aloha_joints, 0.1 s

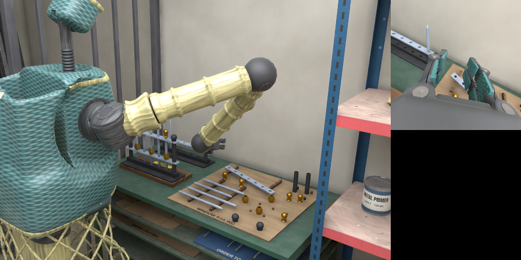R joints 117 38 28 130 -17 58 -47, 720 -130 194, 88 35 -33, 37 -93 0, 46. Torso joints 775. Base. Camera -709 -1331 915, 69 65 -33, 69 -73 0
[2.046, 0.669, 0.496, 2.277, -0.298, 1.016, -0.813, 0.41, 0.775, 0.000, 0.000, 0.000]

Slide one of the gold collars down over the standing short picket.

[2.068, 0.780, 0.417, 2.279, -0.419, 0.890, -0.819, 0.41, 0.774, 0.000, 0.000, 0.000]
